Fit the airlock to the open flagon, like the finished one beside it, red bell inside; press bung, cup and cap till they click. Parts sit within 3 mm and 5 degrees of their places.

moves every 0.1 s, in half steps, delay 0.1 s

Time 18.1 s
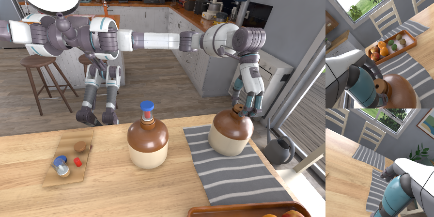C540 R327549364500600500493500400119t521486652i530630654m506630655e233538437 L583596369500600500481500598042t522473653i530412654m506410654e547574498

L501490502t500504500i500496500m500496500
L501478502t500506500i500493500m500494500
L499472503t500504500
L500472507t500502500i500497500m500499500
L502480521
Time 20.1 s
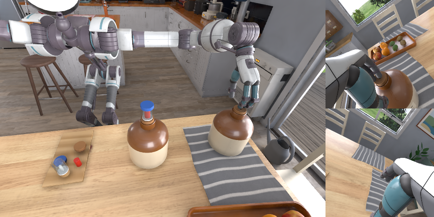C540 R326548365500600500493500400119t521486652i530630654m506630655e233538437 L583593379501600494480506598054t521479653i529404654m505405654e547575509

hold
Li501502501
hold
hold
L503520498t500502500i501499501m501497502
L502498496m501496502
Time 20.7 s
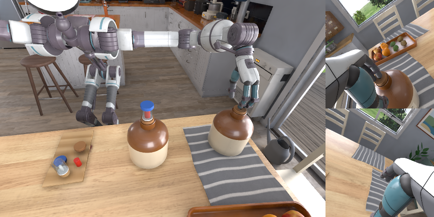C540 R326548365500600500493500400119t521486652i530630654m506630655e233538437 L583592379501600494480506598054t521479653i530404655m506405654e547575509

L492480491
L475466488m500496501
L448454484m499500499
L427454482i500500499m499501499
L408460475
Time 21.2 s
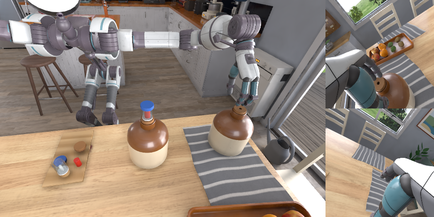C540 R326548365500600500493500400119t521486652i530630654m506630655e233538437 L575584376500600499481501598057t521480653i530404655m506402655e547573503

L397466469
L390468466
L389468469
L388472470
L389474469
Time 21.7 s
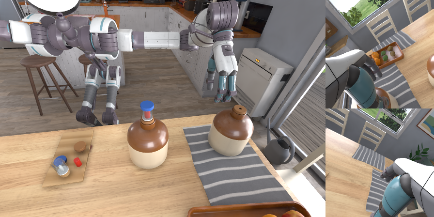C540 R327548365500600500493500400119t521486652i530630654m506630655e233538437 L548576368501600500481501598057t521480653i530404654m506403655e547572496

L388478467
L388478467
L385482467
L385482467e488492433
L387484468e486488432
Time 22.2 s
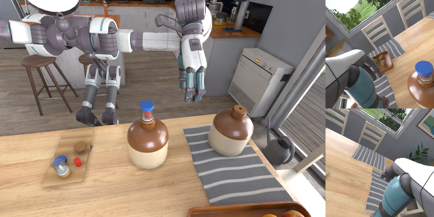C540 R327548365500600500493500400119t521486652i530630654m506630655e233537437 L520571359500600500481500598057t521480653i530404654m506403655e546571481

Re499496503 L387484468e484484431
L387490468e481486426
L385492467e476488422
L385494467e472488420
L385496467e469486419
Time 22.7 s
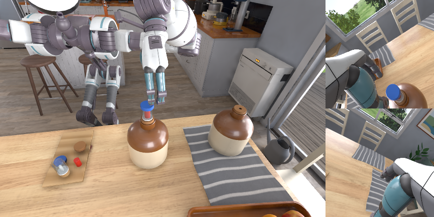C540 R327549364500600500493500400119t521486652i530630654m506630655e233537438 L492568350500600500481500598057t521480653i530404654m506403655e541568462

L385500467e467486419
L385502467e462486415
L387508468e459490419
L387512468e456490421
L388518467e452490422
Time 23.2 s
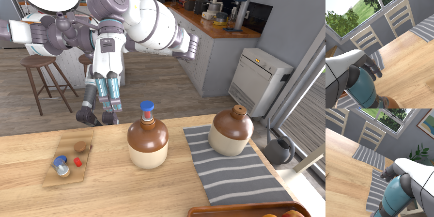C540 R327549364500600500493500400119t521486652i530630654m506630655e233537438 L463569342500600500481500598057t521480653i530404654m506403655e531565442

L388524467
L391532468
L392540469
L398550470e446504435
L402562473
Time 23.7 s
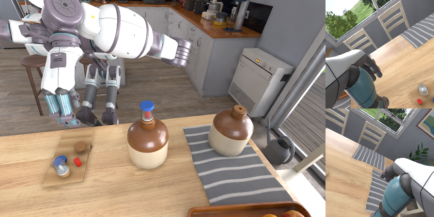C540 R327549364500600500493500400119t521486652i530630654m506630655e233537438 L436578333500600500481500598057t521480653i530404654m506403655e518565423

L413572475
L420584479
L434596482e468536466
L448604484e477536477
L463604489e485540486
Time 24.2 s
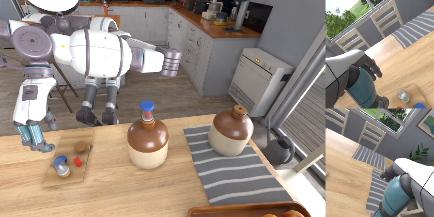C540 R327548364500600500493500400119t521486652i530630654m506630655e233537438 L418599328500600500481500598057t521480653i530404654m506403655e509572412

L475600495e493542493
L486586497e496538498
L493574500e502532503
L497558499e502524503
L500546500
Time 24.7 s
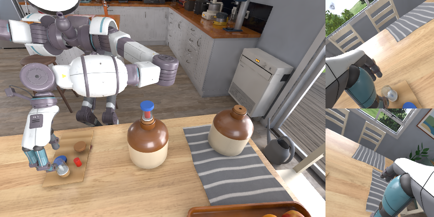C540 R327548365500600500493500400119t521486652i530630654m506630655e233537438 L414620327500600500481500598057t521480653i530404654m506403655e508580411

L500526500
L500510500
hold
hold
L500514500t500497500i499503500m500504499
L500526500t500493500i499507500m500508499
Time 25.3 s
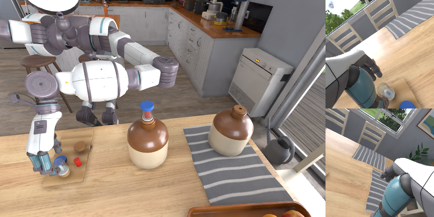C540 R327548365500600500493500400119t521486652i530630654m506630655e233537438 L414624327500600499481501598056t521480653i530404654m506404655e508582412

L500534500t500490500i500509500m500510500
L500528500t500489500i500510500m500511500
L500522500t500490500i500510500m500510500
L500516500t500497500i500504500m500505500
L500510500t500501500i501500500m500499500
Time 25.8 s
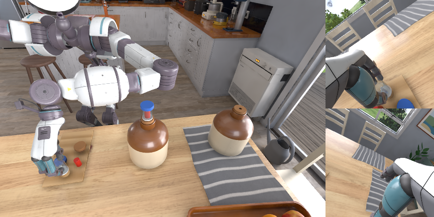C540 R327548365500600500493500400119t521486652i530630654m506630655e233537438 L414630326500600499481501598032t521469654i530416655m506418655e508585412

Lt500495498i500503499m500500499
Lt501489497i500506498m500502499
Lt501487497i499508498m500504499
hold
L500498500t501488498i499509498m500505499
L500484500i500509498
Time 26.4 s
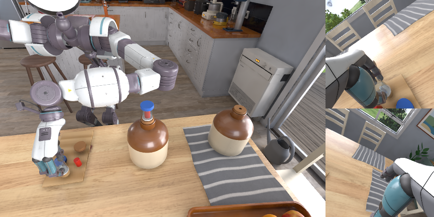C540 R327548365500600500493500400119t521486652i530630654m506630655e233537438 L414631327500600500481501598030t521467653i530416654m506418654e508586412

L502466499e502480499
L514448495e508472504
L534440489e515470512
L563440479e530474526
L587446475e539478536
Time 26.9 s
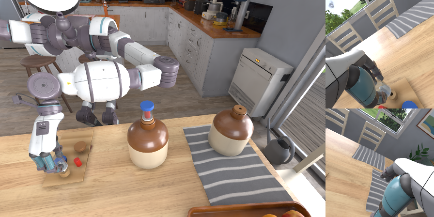C540 R326548365500600500493500400119t521486652i530630654m506630655e232537438 L418620325500600499481501598030t521468653i530417654m505418654e511580414

L606450474e545480545
L612454477e549482551
L615458480e544484550
L614458483e542486551
L613460488e539488551
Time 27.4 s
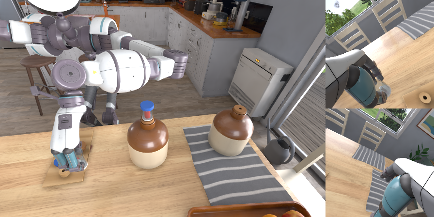C540 R327548364500600500493500400119t521486652i530630654m506630655e232537438 L445609320500600500481500598030t521468653i530417654m505418654e522576427

L616464493e542492554
L617462498e539492553
L618462499e536488553
L616460503
L616464511
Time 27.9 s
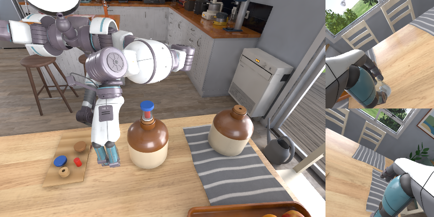C540 R327548364500600500493500400119t521486652i530630654m506630655e233537437 L474599319500600500481500598030t521468653i530417654m505418654e531573440

L616464513
L617466515
L616466518e525488551
L615466523
L614464529
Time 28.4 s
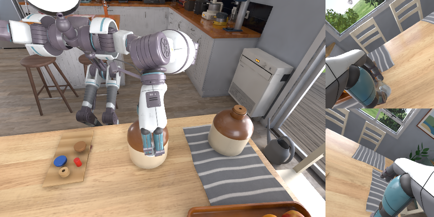C540 R327548364500600500493500400119t521486652i530630654m506630655e233537438 L503590323500600500481500598030t521468653i530417654m505418654e538571453

L613470532
L614470536
L612470540
L610468544
L609470547
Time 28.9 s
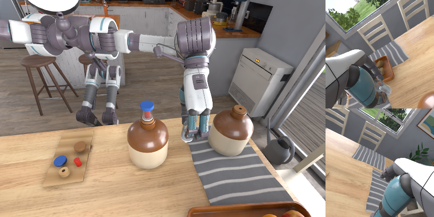C540 R327549364500600500493500400119t521486652i530630654m506630655e232537438 L534582334500600500481500598030t521468653i530417654m505418654e542571465

L609472550
L606474553
L604474557
L602476561502500499500
L600478565
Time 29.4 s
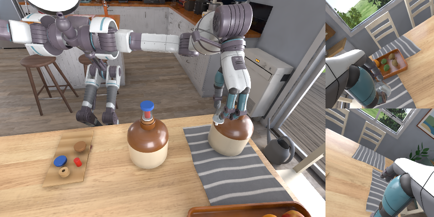C540 R327548365500600500493500400119t521486652i530630654m506630655e232537438 L560575349500600500481500598030t521468653i530417654m505418654e545571475

L595482568
L588486569
L577492564
L563502557
L549510547
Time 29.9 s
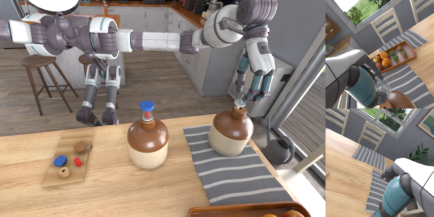C540 R327548365500600500493500400119t521486652i530630654m506630655e232537438 L579572364500600500481500598030t521468653i530417654m505418654e546571485

L529520529
L513524513
L502520503
L500508500
hold
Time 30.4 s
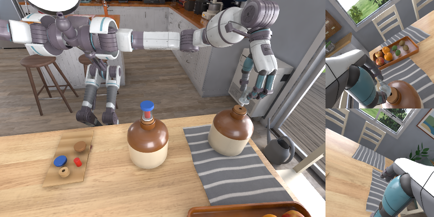C540 R327549365500600500493500400119t521486652i530630654m506630655e232537438 L584577369500600500481500598030t521468653i530417654m505418654e547571490

hold
L500502500
L500508500
L500512500
L500512500
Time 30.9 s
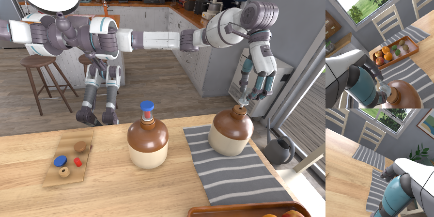C540 R327548365500600500493500400119t521486652i530630654m506630655e233537438 L584578369500600500481500598030t521468653i530417654m505418654e547571490

L500512500
L500512500
L500510500
L500510500
L500512500
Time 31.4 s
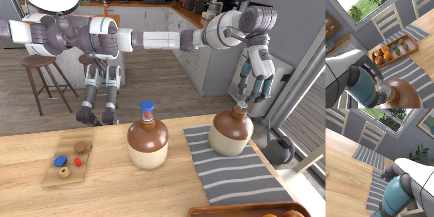C540 R327548365500600500493500400119t521486652i530630654m506630655e233537438 L584581369500600500481500598030t521468653i530417654m505418654e547571492

L500512500
L500512500t502488497i499508498
L500510500
L500510500e502506503
L500510500e502506503
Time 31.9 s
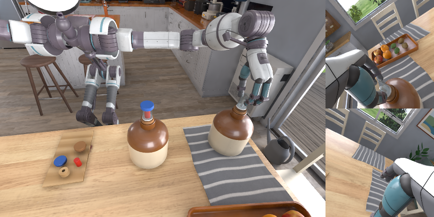C540 R327548365500600500493500400119t521486652i530630654m506630655e233537438 L584584369500600500481500598030t522468653i529417654m505418654e547572493

L500512500e501504504
L500508500e501502504
hold
hold
hold
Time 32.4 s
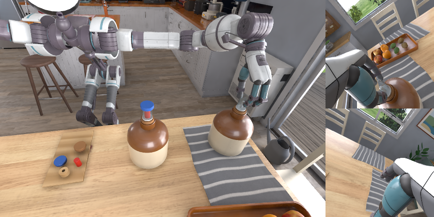C540 R326549365500600500493500400119t521486652i530630654m506630655e232537438 L584585369500600500481500598030t522468653i529417654m505419654e547572494

L501506502t501484496i500510498m501505498
L500508500t502473492i500517495m501509496
Lt503468489i500521493m501511495
L502508499t503467489i499522493m501512496
L503512501
L503516501
